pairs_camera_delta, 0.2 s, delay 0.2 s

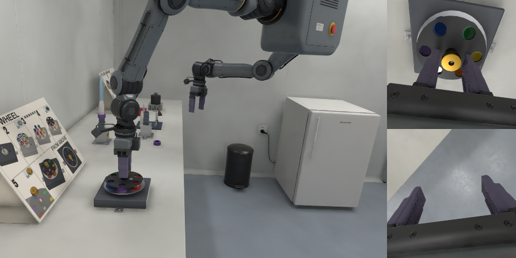R 16 -109 1578, -9 96 28, 50 -20 84, 94. L -223 136 965, -7 95 29, 0 -29 96, 39. Base. Camera 513, 7 -96 -29

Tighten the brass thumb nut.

L: position x=+0 y=+0 z=+0 rotation rx=+3.5 ry=-48.7 rz=-14.7 | base forward=+0 left=+0 turn_left=+0.0
